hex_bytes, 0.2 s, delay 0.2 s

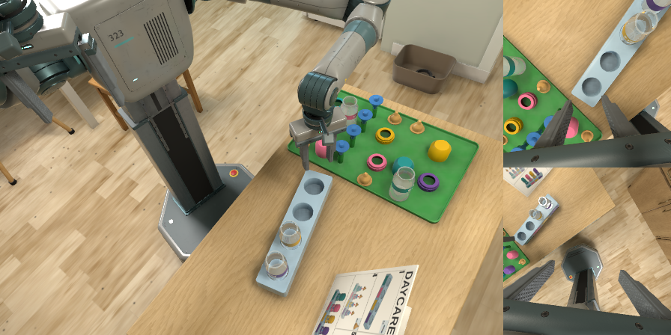R -379 453 475, 1 100 0, -99 1 -17, 128. L 59 840 577, 0 100 -1, -95 0 -31, 58. Base. Camera 998, -12 82 56, 99 14 0

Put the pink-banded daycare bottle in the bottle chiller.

7FE7FC7FF80080080000065C65A8018008008008C3800800800
